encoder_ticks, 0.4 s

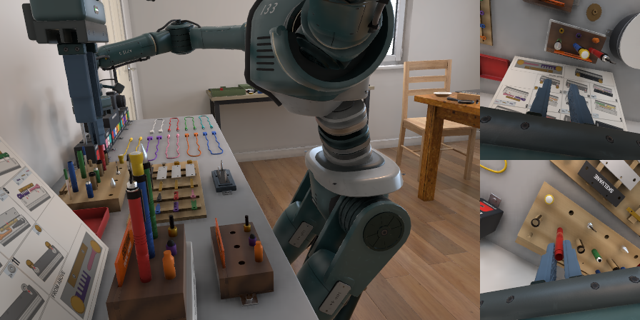R joints 94 31 -105 72 -83 80 166, 563 -204 123, -1 -1 -100, -80 60 0, 12. L joints 128 74 -109 111 -74 102 -137, 380 356 292, 1 -1 -100, -9 100 -1, 27. Torso joints 393. Base. Camera 232 785 354, -6 -95 -30, -100 7 -5
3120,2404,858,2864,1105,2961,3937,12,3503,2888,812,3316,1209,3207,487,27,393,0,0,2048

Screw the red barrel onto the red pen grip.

3120,2411,859,2871,1108,2959,3942,27,3504,2888,813,3317,1209,3208,487,27,393,0,0,2048
